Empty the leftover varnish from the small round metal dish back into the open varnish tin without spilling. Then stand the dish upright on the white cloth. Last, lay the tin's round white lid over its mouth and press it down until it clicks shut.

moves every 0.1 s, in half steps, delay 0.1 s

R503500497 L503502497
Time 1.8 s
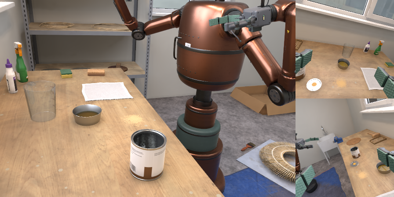C524 R481507585520519404402508481138e490564694 L566524476404525488488501599138e657591489

L491506495
L475514492
L446526486500500497500
R500502497 L420538479502500494500
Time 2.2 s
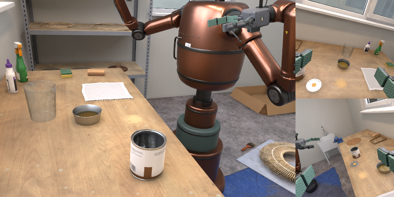C524 R482507585520519404402508481138e490564694 L564525475404525488488501599138e656591489

L393548474502500491500
L373556470502498491500
L360564467502498488500
L356568469502498488500e428484452
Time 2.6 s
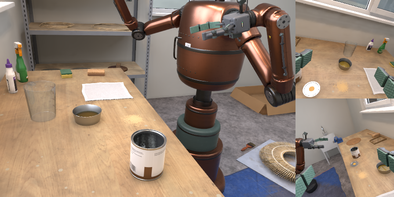C524 R481507585520519404402508482138e490564694 L544533471405530489488501599138e651590484

L356572472502498486500e420484452
L358576476502498486500
L361580478502498486500
L362584483502498486500
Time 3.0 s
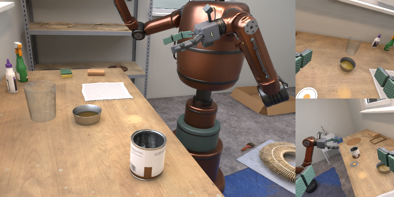C524 R481507585520519404402508482138e490564694 L519545467408538489488500599138e638588477

L364590487502496486500
L365596492502496486500e397504488
L369602499502498486500e395512500
L374606506503498487500
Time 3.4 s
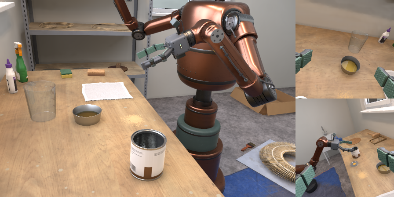C524 R481507585520519404402508482138e490564694 L495561465412546488486501599138e623587473

L380610511502498486500
L386616516503498487500
L393622524502498486500
L400626531503498487500e415528544
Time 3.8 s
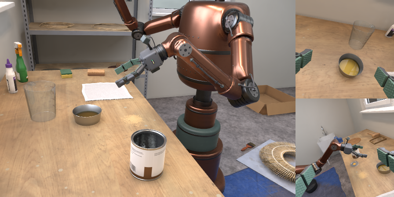C524 R481507585520519404402508482138e490564694 L474580467416553488485500599138e606590475

L409622536502498488500e423530547
L423612534502500491500e436528548
L440592530
L458568522501500496500
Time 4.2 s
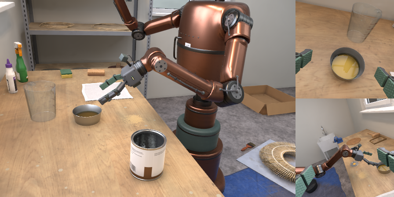C524 R481507585520519404402508482138e490564694 L458600473420559488485500599138e594595482

L476544513
hold
hold
hold
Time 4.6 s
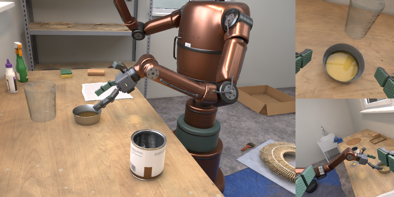C524 R481507585520519404402508481138e490564694 L454607476421560488485500599138e589597486

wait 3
L501504496
hold
hold
L503502497
hold
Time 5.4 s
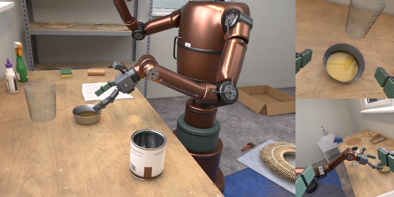C524 R481507585520518404402508481138e490564694 L454607475421560488485500599138e589597486

hold
L493514499
L482530500
L469550500
L463564500
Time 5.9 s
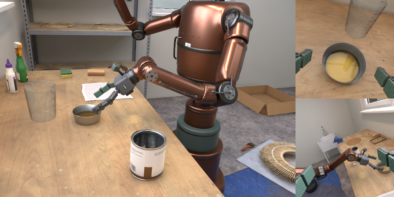C524 R481507585520519404402508481138e490564694 L452610475421560488485500599138e589597486

L467562498
L474552496
L483538496
L487530497
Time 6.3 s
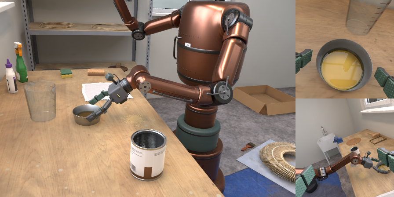C524 R481507585520519404402508482138e490564694 L447620475421560488485500599138e585598489

hold
L497510497
hold
L501502498500500500460
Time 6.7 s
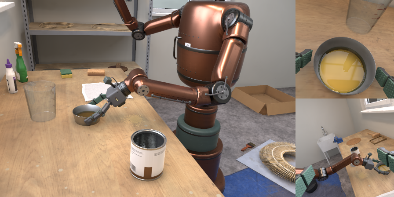C524 R481507585520519404402508481138e490564694 L445623475421560488485500599138e584598490

L501502498500500500460
L501502498500500500460
L503502497500500500460
L503502497500500500460
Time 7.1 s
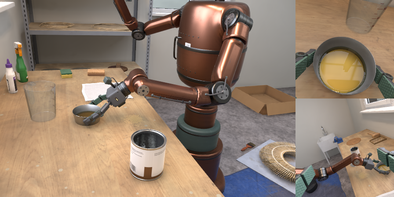C524 R481507585520518404402508481138e490564694 L445623475421560488485500599120e584598491

L501502498500500500460
L500502497500500500490
L500502497500500500490
L500502497500500500490
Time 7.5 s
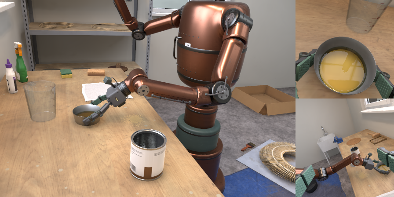C524 R481507585520518404402508481138e490564694 L445623475421560488485500599116e584598491

hold
hold
hold
hold
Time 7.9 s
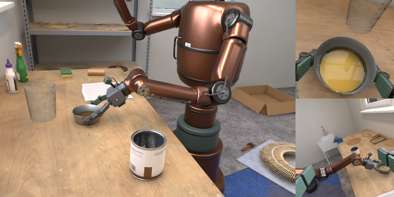C524 R481507585520518404402508481138e490564694 L445623475421560488485500599116e584598490

L506492492
L515480486
L525460477
L533444470
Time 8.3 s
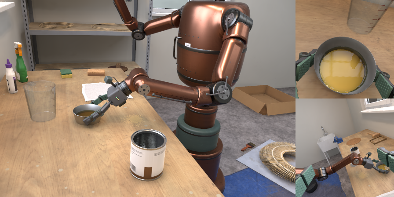C524 R481507585520518404402508481138e490564694 L446621474421560488485500599116e584598490

L542428460502498501500e523486473
L552416452502496501500
L563410441500494500500
L571412435500494500500
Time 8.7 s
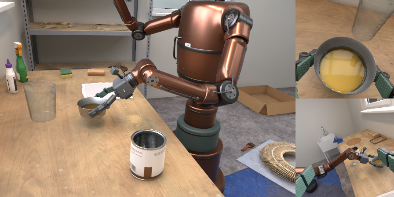C524 R481507585520518404402508481138e490564694 L454608467421560487483500599116e589596485

L577416429500494500500
L582424423500492500500
L587434419500492500500e555474466
L591446415500492500500
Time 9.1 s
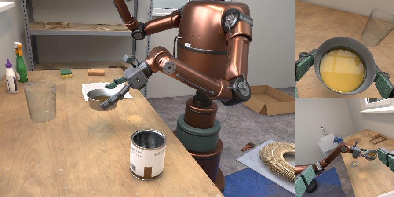C524 R481507585520518404402508481138e490564694 L467594455422560483479500598116e598590477

L595458413500492500500
L598468410500490500500
L599478408500490500500
L599488408500490500500e572488490
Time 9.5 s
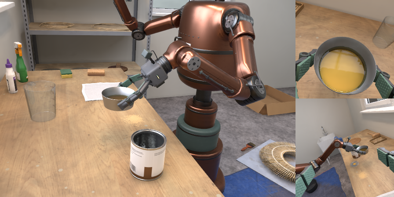C524 R481507585520518404402508481138e490564694 L484586440423560479474500597116e610586472

L600496407498490499500e568490495
L600500407500490497500
L600502407498490493500
L602502405497492492500
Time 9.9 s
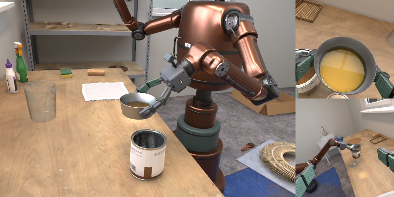C524 R481507585520518404402508481138e490564694 L501585424425561475469500595116e623584470

L600504407495492488500
L600504407495492485500e546466489
L597504411495492485500e539466488
L591504418496492486500e535468490
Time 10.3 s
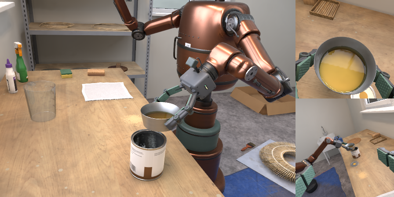C524 R481507585520518404402508481138e490564694 L519586408431565470465505593116e633578468

L578502430496494489500e529472491
L565502442498496490500
L549502455
L536502467500498494500
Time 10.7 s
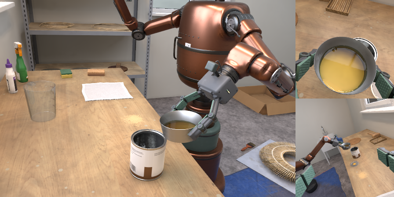C524 R481507585520518404402508481138e490564694 L532586396436569467463509592116e638574467

L520502480
hold
hold
hold
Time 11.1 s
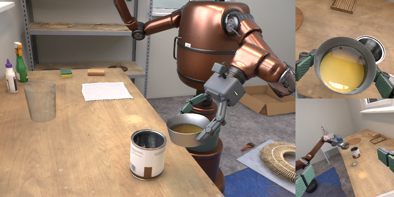C524 R481507585520519404402508481138e490564694 L536586393438571467462510592116e639572466

L494500498498502496500
L488500498498508493500
L479502497496512489500
L471504497495516485500
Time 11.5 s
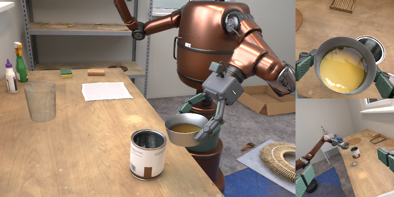C524 R481507585520519404402508481138e490564694 L534586393439572467465512593116e638571466

L466506497493516484500
L466504497494518482500
L469502497493518484500
L477498493493518484500
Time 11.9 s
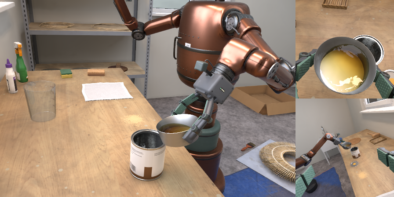C524 R481507585520519404402508482138e490564694 L529587393443576470474518595116e632566462

L485498493492516485500
L491496492493514486500
L497496492495512488500
L498496493495510490500
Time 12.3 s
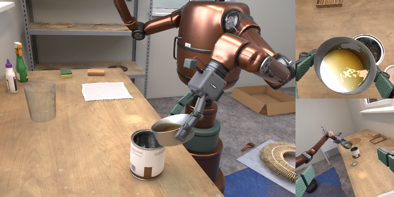C524 R481507585520519404402508482138e490564694 L525586392448581472487525596116e626561459

L498496493495510490500
L498498493495510493500
L498498493495510493500
L498498493495508493500
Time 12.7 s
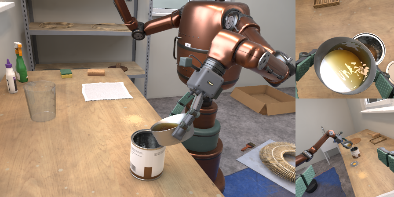C524 R481507585520519404402508482138e490564694 L525585391451583473495528596116e624558458

L498498493495508493500
L497498495495508490500
L497498495494510492500
L497496492494510492500
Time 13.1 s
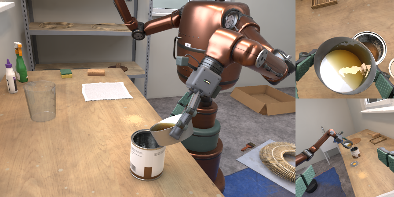C524 R481507585520519404402508481138e490564694 L524585391453584473501531595116e622556457

L498498493495510493500
L497498495495508493500
L497498495495508493500
L497498495494508492500
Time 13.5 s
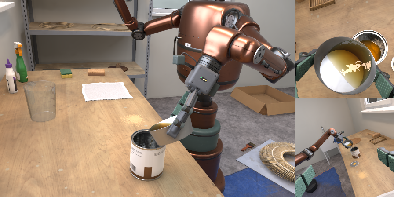C524 R481507585520519404402508481138e490564694 L523584390456585473508534594116e620554456

L497496495494510492500
L497498495494510492500
L497498495495510493500
L495498493495508493500e490494499
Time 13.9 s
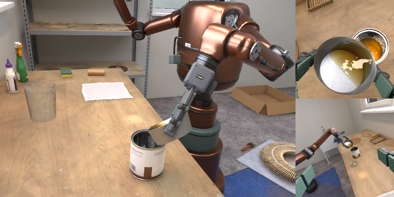C524 R481507585520519404402508481138e490564694 L522584389459587472515537592116e618552455

L497496495494508495500e488496498
L495498496492508494500
L495498496492510494500
L495498496494510492500
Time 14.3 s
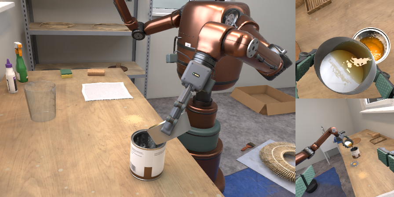C524 R481507585520519404402508481138e490564694 L522583389460587471521539590116e616552455

L495498493494510492500
L495496493491510492500
L494496495491512492500
L493496496491512492500
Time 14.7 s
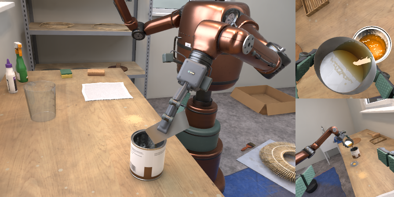C524 R481507585520519404402508481138e490564694 L520582388463588469529543586116e614550455

L493496496491514492500
L493498496489514491500
L493498496487516491500
L490498497485516490500
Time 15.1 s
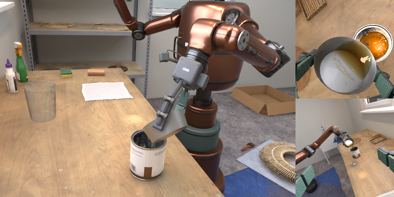C524 R481507585520519404402508481138e490564694 L519581388465588467539546580116e613549454

L488498498483518489500
L488496498483520489500
L488496498483520489500
L488496498482520490500
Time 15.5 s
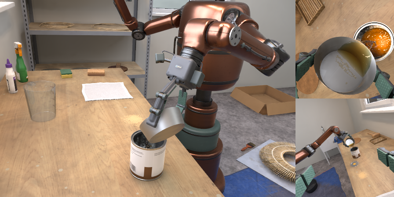C524 R481507585520519404402508481138e490564694 L517581388467586462550550570116e612547454

L487496500479522490500
L485498503475526489500
L486498504474528488500
L485500505472530489500e516502500
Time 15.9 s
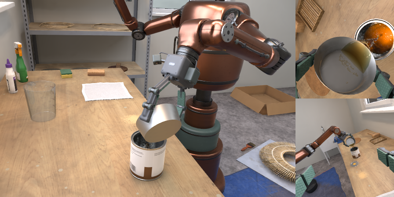C524 R481507585520519404402508481138e490564694 L514580388467583455563555555116e613546454

L485500508472530489500
L485500508471530491500
L487500510468530494500
L488502511467532496500
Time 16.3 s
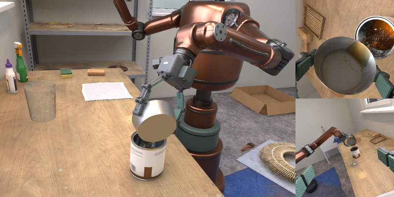C524 R481507585520519404402508481138e490564694 L511580390463576447574558532116e616547454

L488502514466534497500
L489502517464536496500
L491502516464536499500
L493502518465536501500
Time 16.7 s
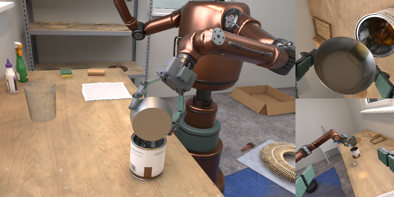C524 R481507585520518404402508481138e490564694 L509580393453565440580560503116e623546454

L496502517465536504500
L497500519464534506500
L500502516469528505500e545500509
L500502513478522505500e535506509
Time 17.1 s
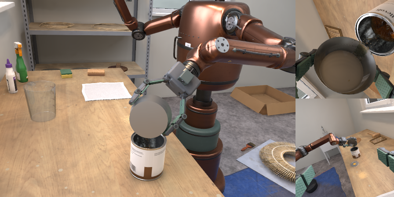C524 R481507585520518404402508481138e490564694 L508580396439551439576559473116e633545456

L500502506e517502504
hold
hold
L503502497500500500500
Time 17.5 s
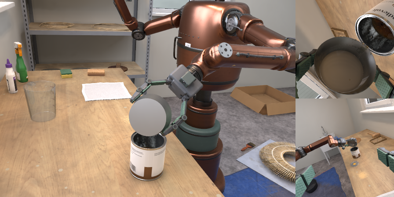C524 R481507585520518404402508481138e490564694 L508579398434545440573558463116e637545457

hold
hold
hold
hold
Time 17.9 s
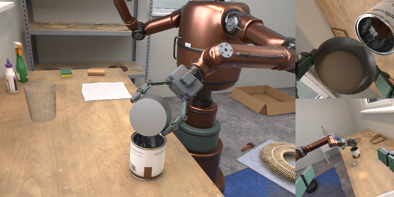C524 R481507585520519404402508481138e490564694 L508579398434545440573558463116e637545457

hold
hold
hold
hold
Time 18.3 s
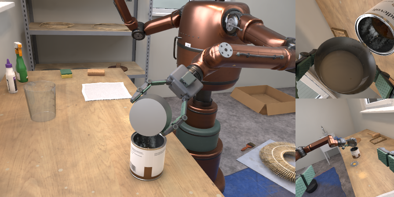C524 R481507585520519404402508481138e490564694 L508579397434545440573558463116e637545457

hold
hold
hold
hold
